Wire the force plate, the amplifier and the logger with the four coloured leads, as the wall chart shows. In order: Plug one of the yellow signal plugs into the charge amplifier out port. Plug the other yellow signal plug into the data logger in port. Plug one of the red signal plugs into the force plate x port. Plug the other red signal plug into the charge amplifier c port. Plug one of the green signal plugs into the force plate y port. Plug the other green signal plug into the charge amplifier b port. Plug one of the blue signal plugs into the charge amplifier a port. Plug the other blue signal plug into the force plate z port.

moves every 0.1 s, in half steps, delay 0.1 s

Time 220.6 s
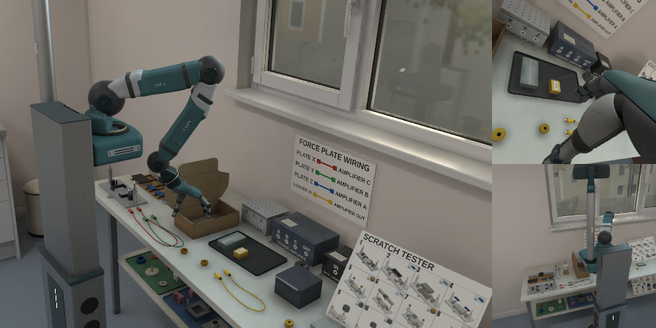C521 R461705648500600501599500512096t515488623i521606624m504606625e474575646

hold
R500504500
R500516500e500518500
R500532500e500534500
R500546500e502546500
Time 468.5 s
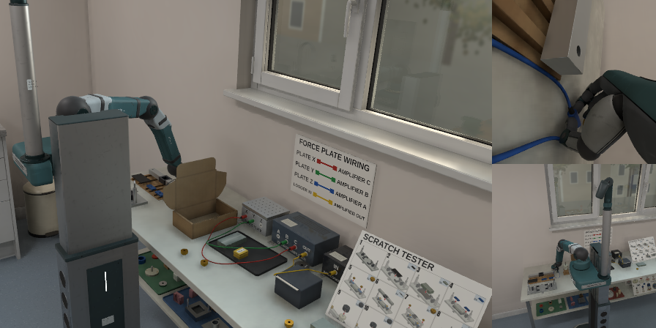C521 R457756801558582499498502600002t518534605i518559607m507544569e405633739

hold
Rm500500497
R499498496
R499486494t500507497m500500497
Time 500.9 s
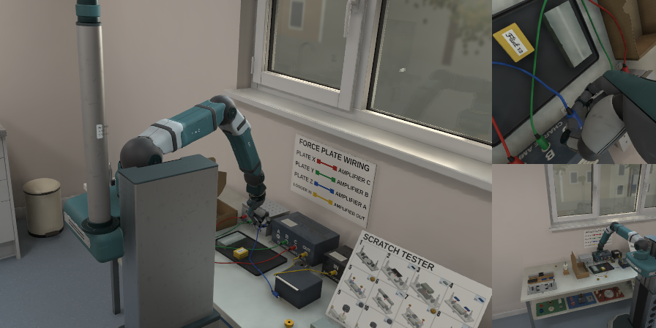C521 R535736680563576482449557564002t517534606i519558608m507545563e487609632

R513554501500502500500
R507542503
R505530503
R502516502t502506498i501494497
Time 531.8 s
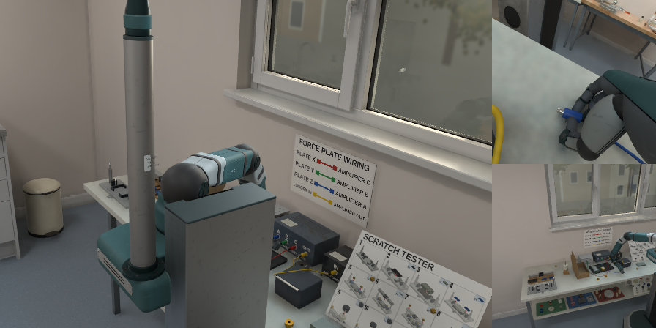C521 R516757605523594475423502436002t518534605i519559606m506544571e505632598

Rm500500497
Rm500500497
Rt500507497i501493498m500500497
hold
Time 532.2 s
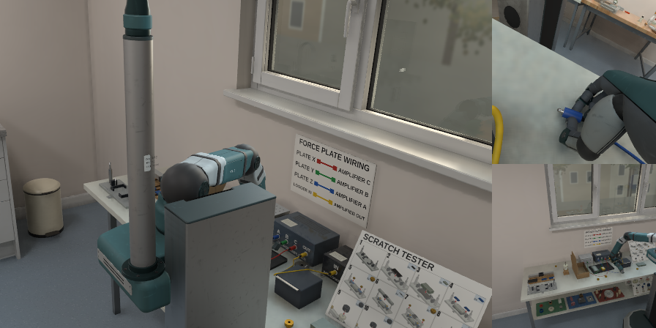C521 R516757605523594475423502436001t518535605i519559606m506544567e505632598

R500496502m500500497
R501484504
R501468506501502496500t500506498i501494498m500500497
R500456508502506491500t500503499i500497499m500501498
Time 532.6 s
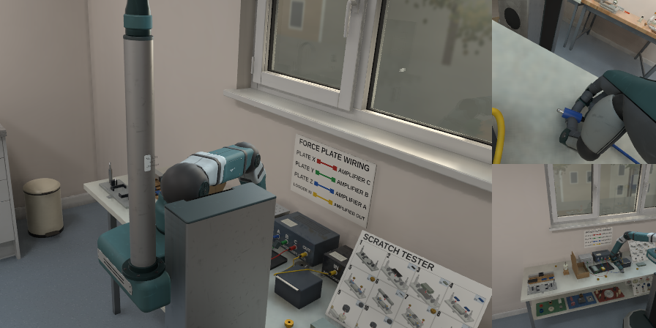C521 R516754605524594475423503437002t518535606i518558607m506544564e505628599

R501454512503512487500t500502499
R503458514503516483500
R503462514504520481500
R503464514506524478500
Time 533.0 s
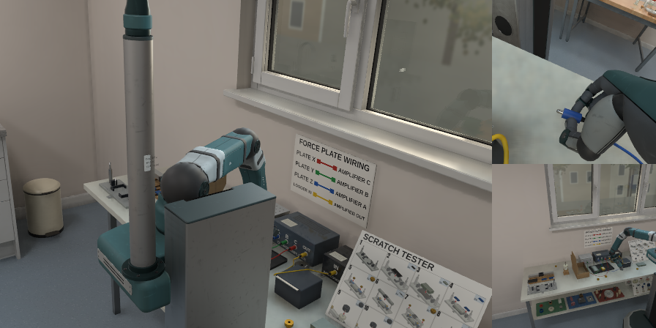C521 R517744608533591475417515446003t518534606i518559607m506545563e503617599

R503468514507526476500
R503472514508528478500
R503474516508528478500
R503476516508530480500
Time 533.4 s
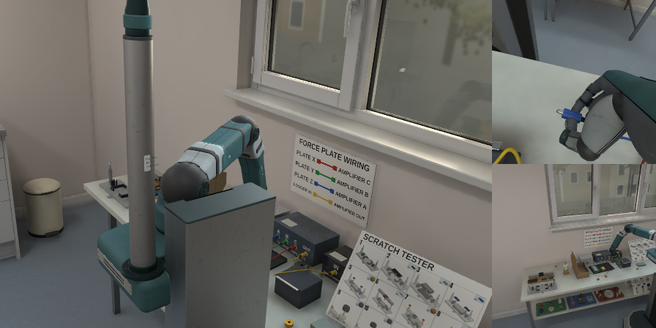C521 R518737612543586472412533466003t518534606i518559607m506545563e502607599

R505478513508530480500
R504480511508530482500
R505480513509530484500
R505480513511530483500
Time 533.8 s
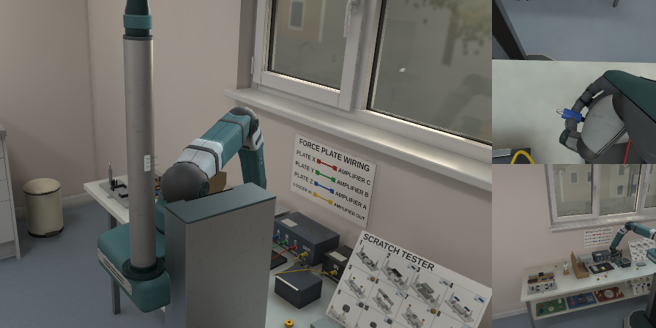C521 R519733614548581467412547489003t518534606i518559607m506545563e501601598

R505480513511532483500
R505480513511532485500
R507480513511532485500m500500501
R507480515512532487500
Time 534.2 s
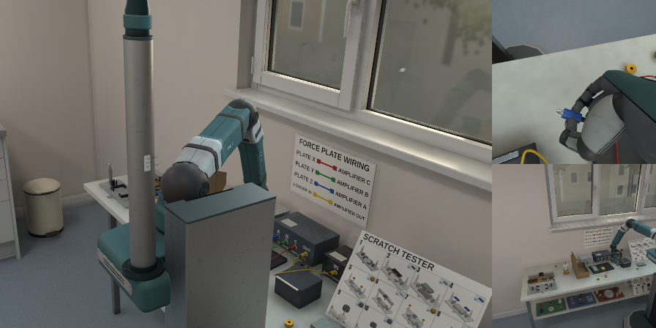C521 R520728617549578461419557514003t518534606i518559607m506545563e501595596

R505482513512532487500
R505482513512534489500
R506482511512534489500
R506482511512534491500
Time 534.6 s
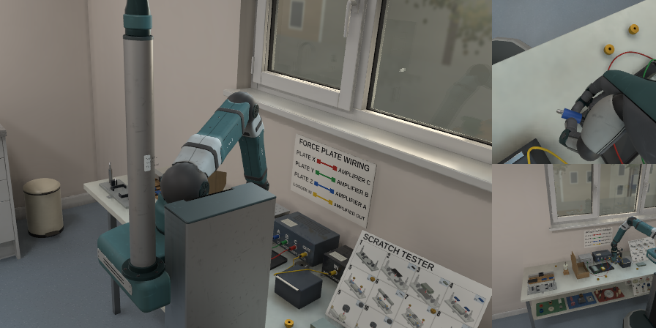C521 R521724620545578456432562539003t518534606i518559607m506545564e501590594

R506484511510534492500
R504486511511534494500
R504488511513534493500
R506486511513534493500
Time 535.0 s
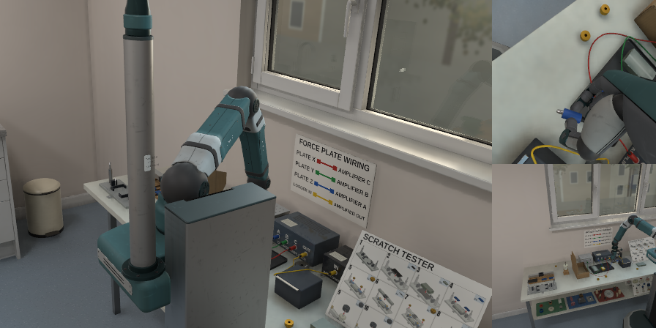C521 R522721623538579452449561561003t518534606i518559607m506545564e501585592

R506488509513534495500
R506490511513534495500
R506490509512534497500
R506490507512534497500
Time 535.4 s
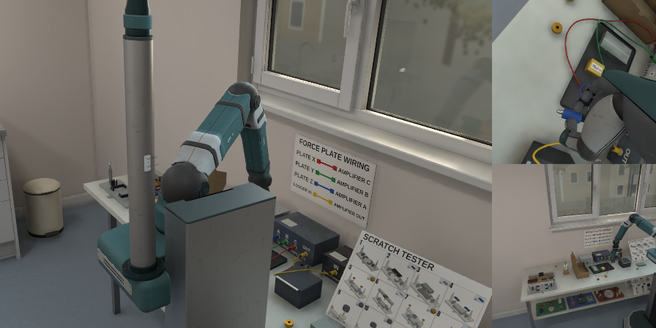C521 R523719624528583451469556577003t518534606i518559607m506545564e501582590

R506492509514534497500
R506494507514534499500
R506494507512534499500
R508494507512534499500
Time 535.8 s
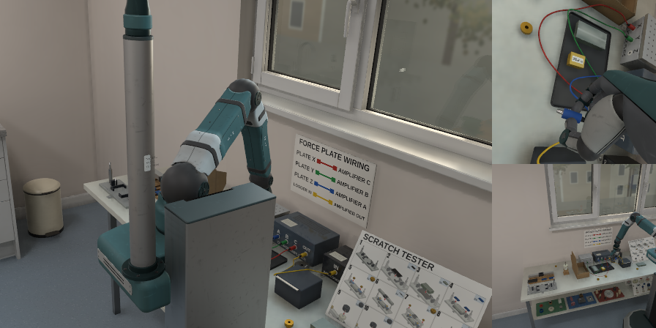C521 R523717626516587454492548587003t518534606i518559607m506545564e502580588

R508496507515534501500
R505496505515534501500
R505496505515534501500
R505498505515534503500
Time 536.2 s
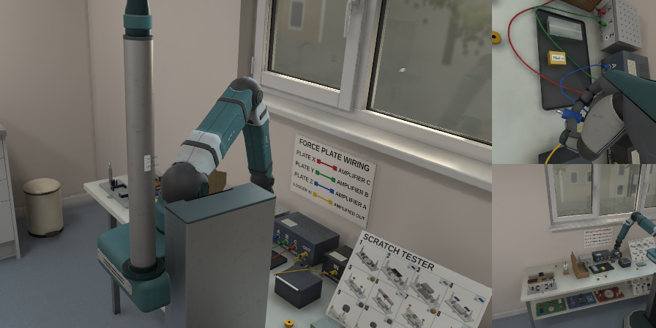C521 R524717628504592461515538591003t518534606i518559607m506545564e503578586

R505498503513534503500
R507498503515534503500
R507498505515534503500
R505498505515534505500
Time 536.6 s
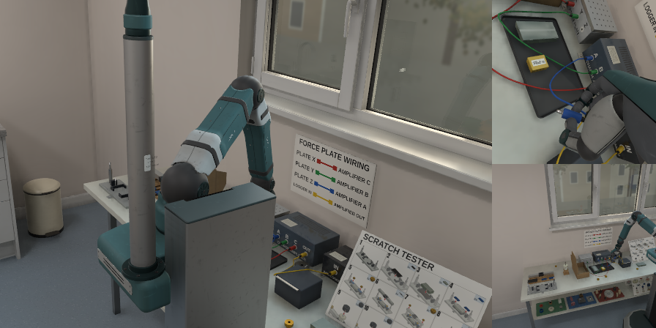C521 R525716629492595471538530588003t518534606i518559607m506545564e504577585

R505496505515532505500
R505496503515532505500
R507498503516532507500
R507500505516532507500
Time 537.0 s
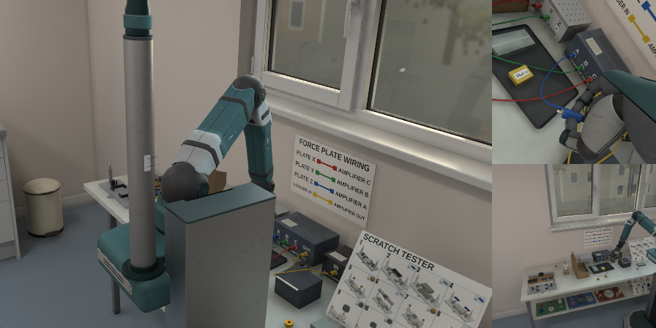C521 R526716631482597486558522578003t518534606i518559607m506545564e505577584

R507500505516532507500
R508498507516532509500
R509498506516532509500
R509500506515532511500
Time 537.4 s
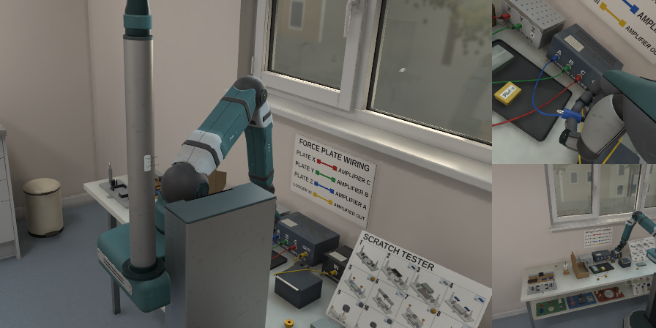C521 R527715633475597504575517564003t518534606i518559607m506545564e506577584

R510500508515532511500
R510500510515532511500
R510500508513532514500
R512500510513532514500
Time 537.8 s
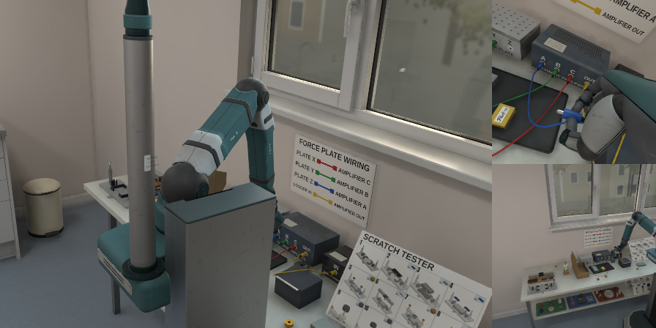C521 R529715636469593521587519546003t518534606i518559607m506545564e507579584

R513500512513532514500
R513502512513532514500
R513502514513532514500
R513500514512532516500
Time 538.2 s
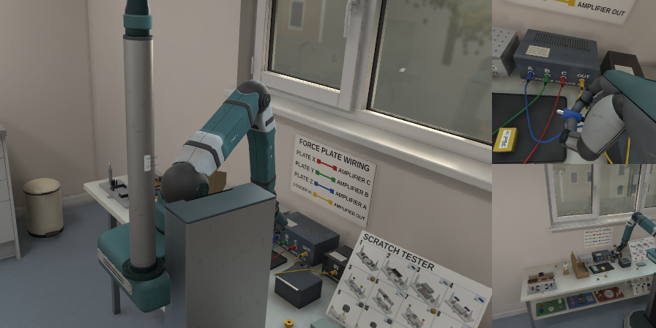C521 R532715639466586538593526526003t518534606i518559607m506545564e508581585

R515500513510530516500
R515502515510530516500
R516502517510530516500
R514500517509530514500
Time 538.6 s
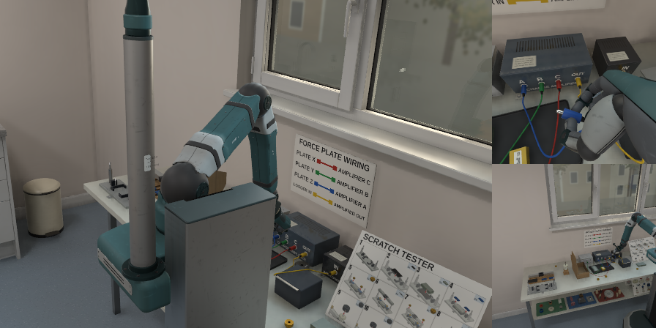C521 R535715644466578552593537506003t518534606i518559607m506545564e509583586

R513500512507524513500t501503499i501496498
R510500510506518509500i501497498m500500499
R508502507504512507500
R502500502501506504500
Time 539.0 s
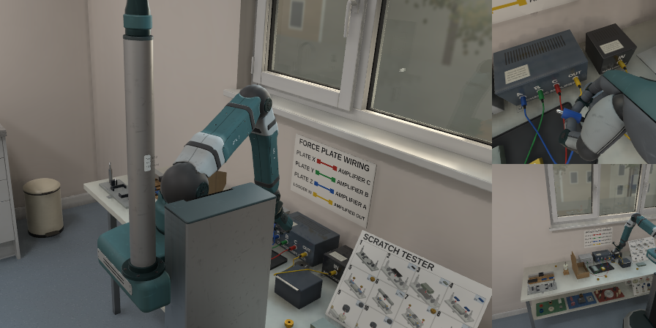C521 R537715646468573560590544494003t518534606i519559607m506545563e509584586

hold
hold
R500500500
B503500500
B513500500
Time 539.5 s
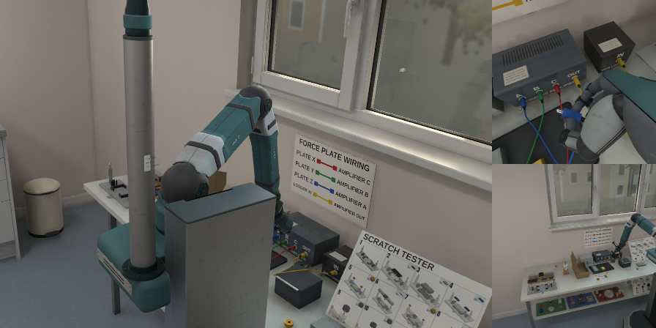C521 R537715646468573561589545493003t518534606i519559607m506545563e509584586

B527500500
B540500500
R497502505 B550500500
B557500500
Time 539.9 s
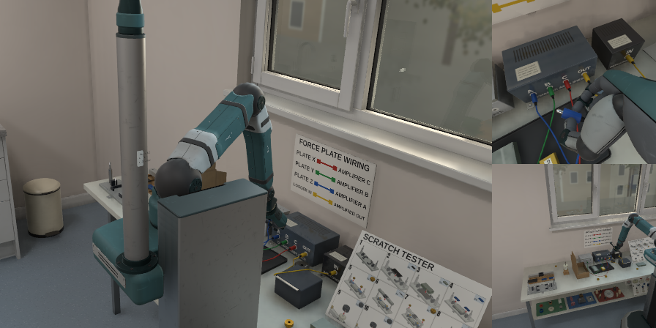C521 R529715657468573561589545494003t518534606i519559607m506545563e499584599

B559500500
B558500499
B554500499
B546500500
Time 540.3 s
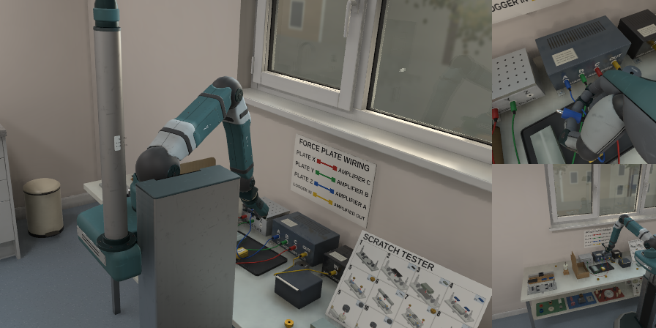C521 R513715677468573561589544493003t519534606i519559607m506545563e484584619

B535500500
B522500500
hold
hold
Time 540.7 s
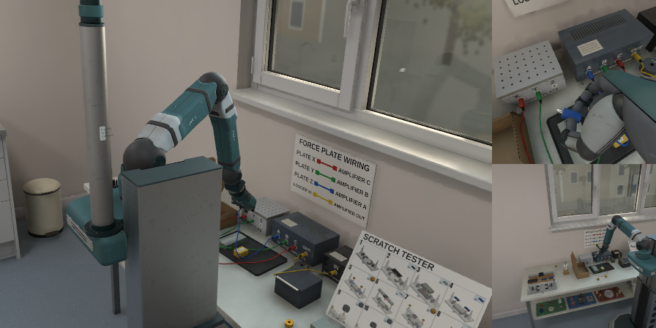C521 R505715688468573561589544493003t519534606i519559607m506545563e477584628

B500500500
hold
hold
R502504502500504502500
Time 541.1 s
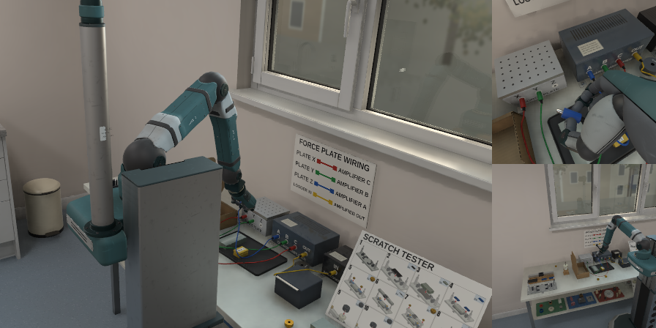C521 R505715688468573561589544493003t519534606i519559607m506545563e477584628

R507508503500510508500
R508516509499516513500
R507522513499522515500
R509526512498526519500
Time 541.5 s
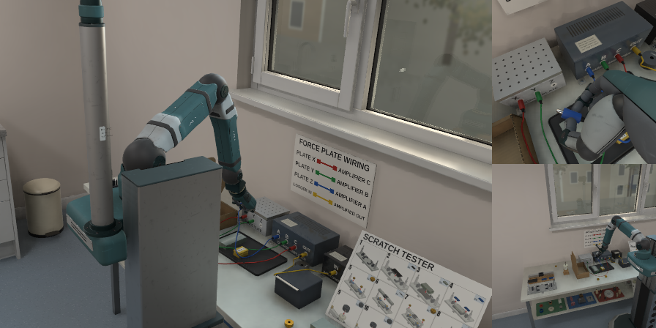C521 R506718689469571563585550485003t519534606i519559607m506545563e478587629

R511526514496528519500i500497499m500500501
R511528514496530519500
R511528514496530519500t501505498i501496498
R512530516496530517500i501495498m500500499
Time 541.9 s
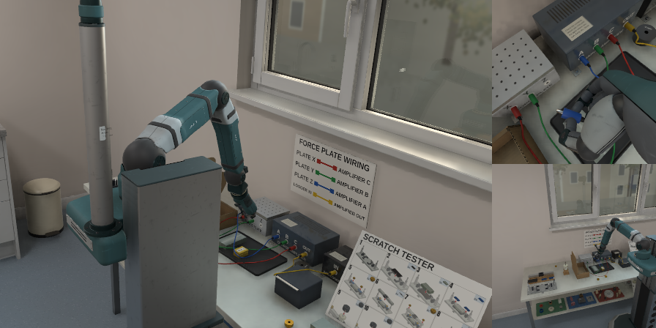C521 R508724693473568568571562466003t519534606i518559607m506545564e479593631

R512532516496532517500t501506497i501494497
R512532516496532517500t501507497i501493497
R512534516495530515500
R512534516495528513500
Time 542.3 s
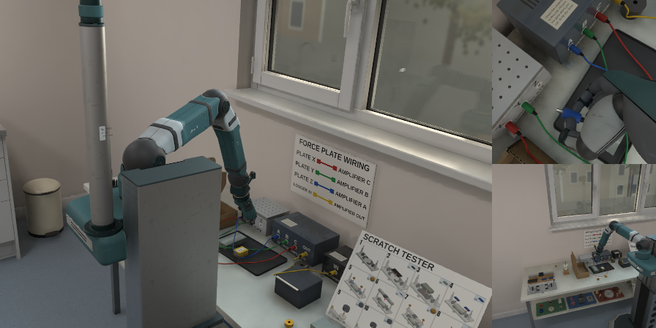C521 R511731697481568571552568449002t519534606i519558607m506545563e480602634

R511534514494526511500t500509496i501492496
R511536512496522509500
R511538512495518507500
R508534510497512505500t500507497i501493497
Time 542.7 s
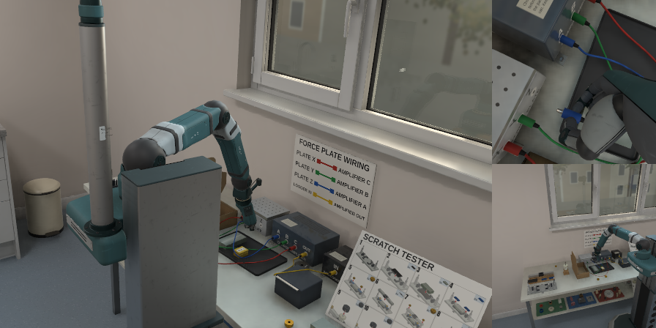C521 R514739700488569571536570438002t519534606i518558607m506545563e480612636

R508528507i501494497
R505518503500502500500t501505498i501496498
R502508500t501504499i501497499
hold
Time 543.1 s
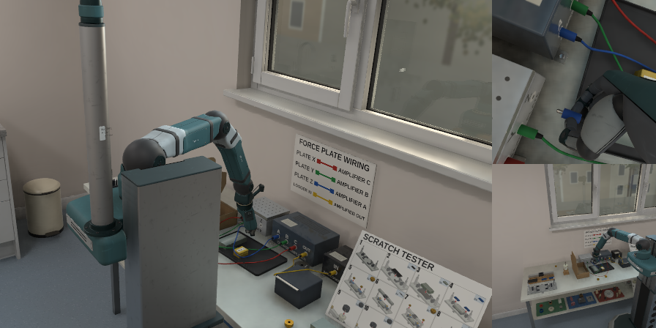C521 R515745701490570571532570436002t519534606i518558607m506545563e480617636

Rt500504498m500500501
R500498500i500496498
R500490500
R498478498
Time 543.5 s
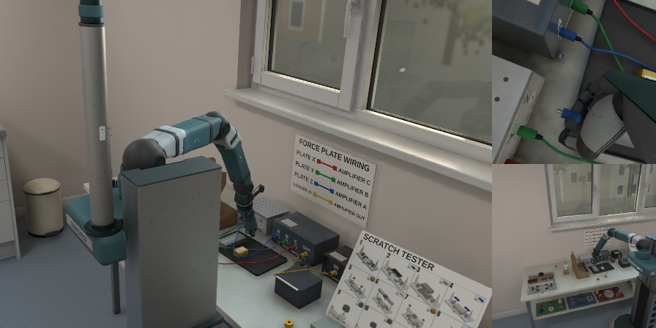C521 R515744701490569571532570436002t519534607i518558608m506545563e480617636

R494466489502494498500
R489458478503488495500
R485456466503484493500
R479458458504478491500
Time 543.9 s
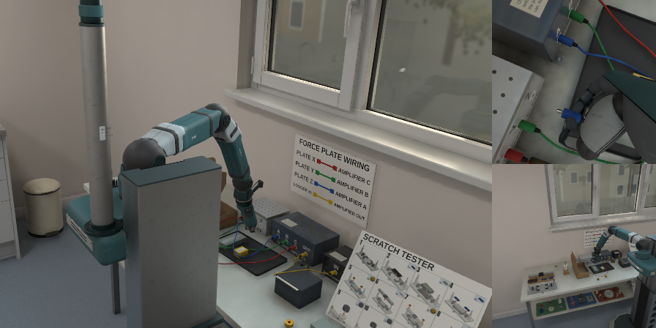C521 R513737698488569572537570439002t519534607i518558608m506545563e480605635

R475460448505474487500t500506497i501495497
R473458442505472487500i501494497m500500499
R477452441503472485500t500507497i501493497
R485442440503474485500t501508496i502492496
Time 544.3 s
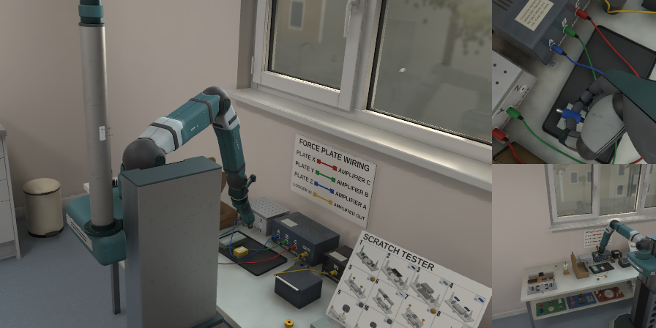C521 R508727686480568571555567451002t519534606i518558607m506545563e480591630

R497432446501482487500t501509496
R510424451502488489500
R520420459500494492500
R527420466499498494500
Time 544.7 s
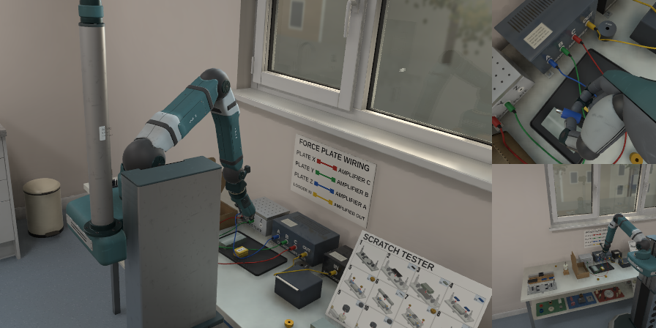C521 R508711674478569569567562460002t519534607i520558607m506545563e479574620

R530428489500502498500
R533436520500504502500
R524462554499506504500
R513494581500506508500t500506497i500494497
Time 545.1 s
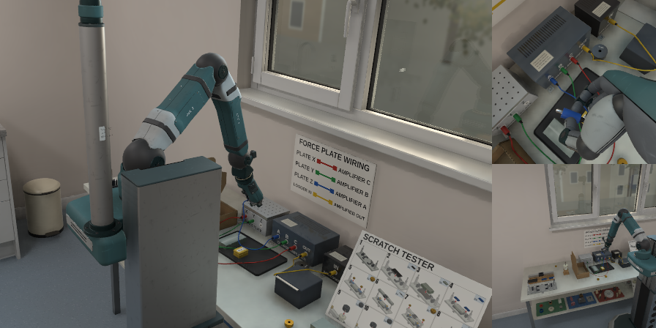C521 R515696674480569570567561459002t519534607i520558607m506545563e477567615

R507516592500508510500t500507497
R505526591500510510500t501508496i501493496
R504542577500514510500t501509496
R503562561502520510500
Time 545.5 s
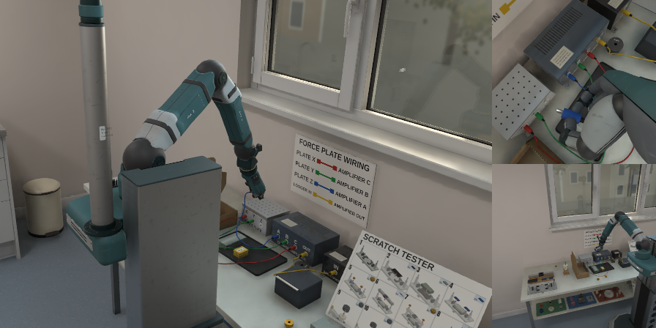C521 R517700694480568571559566454002t519534607i519558607m506545563e477579624

R503578542502522510500i501492496
R503588524502524510500
R504592511502524508500
R505594505502522508500
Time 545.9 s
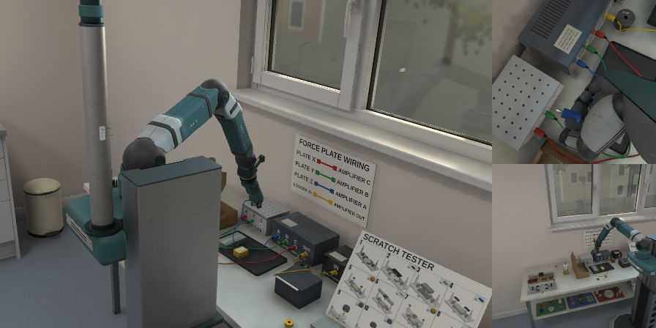C521 R517718702487566574545571445002t519535607i519558607m506545563e480597632

R505590505501518506500
R507584505503514503500
R507576503502508502500
R507562503500504500500
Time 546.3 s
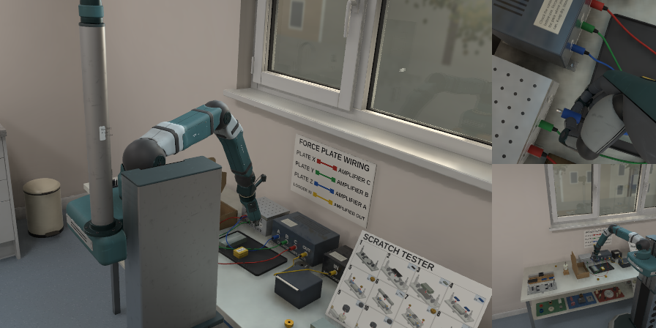C521 R519738704493565576535573441002t519535607i519558607m506545563e481614635

R507548503500502500500
R506536501t501508496i501493497
R504520499t500505497i500495498
R502506500t500504498i500497499
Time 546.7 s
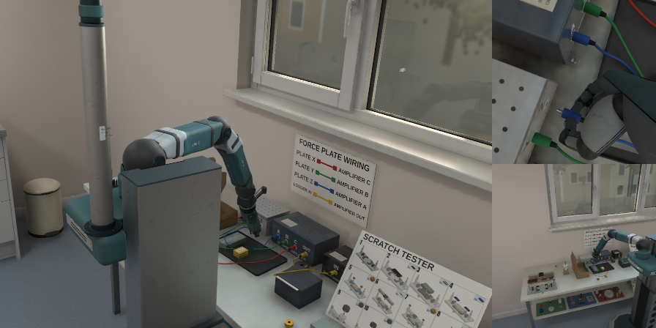C521 R520747704494565576534573441002t519534607i519558608m506545563e482623636

R500500500
Rm500500501
R500500500
R502500502
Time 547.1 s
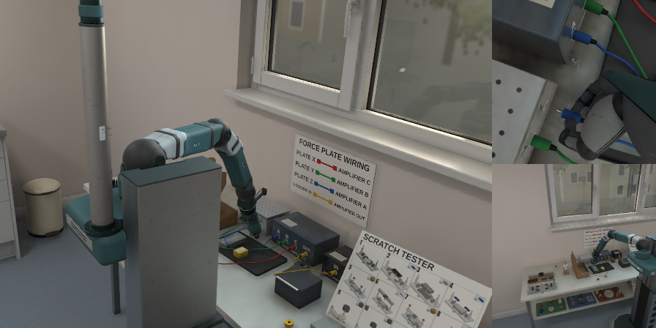C521 R520748704494565576534573441002t519534607i518558608m506545563e482623636

R507500505500496498500
R509500506498496498500
R509500506498496500500
R507500505
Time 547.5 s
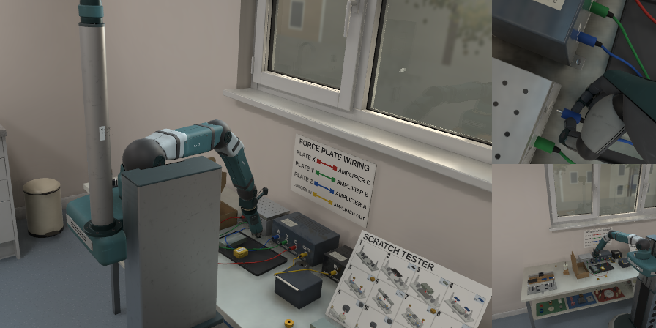C521 R522748706492565575536572441002t519534607i518558608m506545563e482625635

R507500503500500500500
R507500505
R505500505
R505500503
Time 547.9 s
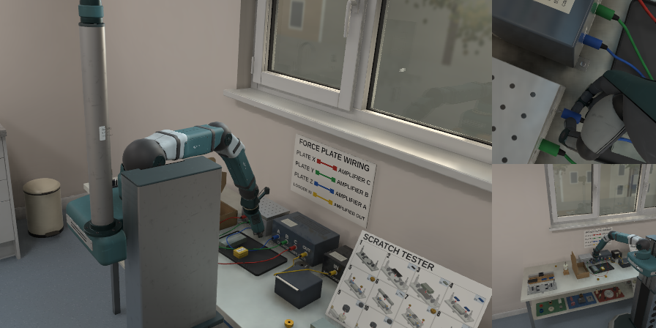C521 R523748707492566575536572441002t519534607i518558608m506545563e482626635

R505498503
R505498505
R505500505
Ri501495497
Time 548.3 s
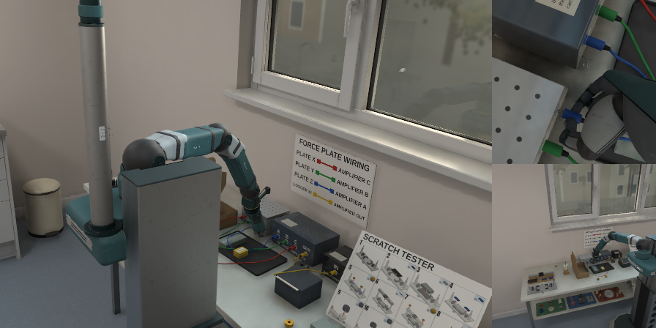C521 R524748707492566575536572441002t518534607i518558608m506545563e482627635

R503500503t501505498
Rt501506497i501494497
Rt501507497i501493497m500500499
Rt502509496i502492496
R503498503t502513493i502488493
